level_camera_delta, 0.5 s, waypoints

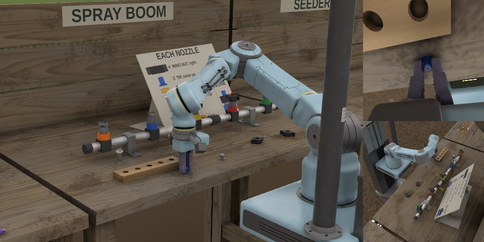R 14 537 1447, 1 100 0, 76 -1 65, 12. Base. Camera 1375, 0 27 96, 100 -1 0

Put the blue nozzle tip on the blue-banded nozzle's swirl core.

R484439533500500500492 B500500500
